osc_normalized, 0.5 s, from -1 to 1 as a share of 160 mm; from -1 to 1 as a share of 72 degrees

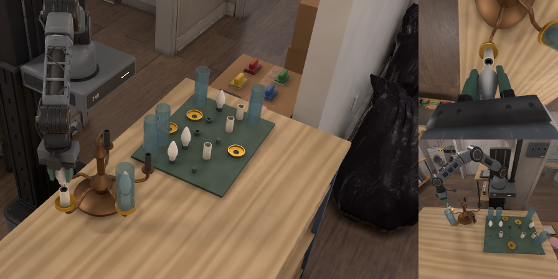R 398 -462 205, 0 0 -100, 92 40 0, 33. Base. Camera 1191 -1239 1259, -33 69 -64, 87 49 9

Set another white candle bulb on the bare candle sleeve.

[0.006, -0.003, -0.054, 0.000, 0.000, 0.000, 0.38, 0.000, 0.000, 0.000]
